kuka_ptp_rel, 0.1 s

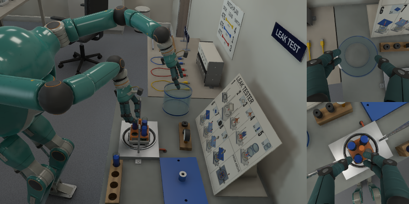R joints 123 40 -82 98 -104 86 5, 555 -3 110, 37 -7 -93, -16 -99 1, 24, tips 0 -21 146, 12 20 147, -12 21 147. L joints 122 69 -85 83 -96 72 -39, 688 257 165, 41 4 -91, 11 -99 1, 81, tips 0 50 146, 12 -48 146, -12 -49 146. Torso joints 358. Base. Camera 797 -786 775, -17 80 -58, 97 25 6

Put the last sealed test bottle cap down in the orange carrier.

R: PTP_REL {A1 0.64, A2 1.27, A3 0.58, A4 0.99, A5 0.47, A6 0.53, A7 -0.26}
R: GRIP(24.6)
L: PTP_REL {A1 0.01, A2 -0.06, A3 -0.01, A4 -0.04, A5 -0.01, A6 0.02, A7 0.01}
L: GRIP(81.5)
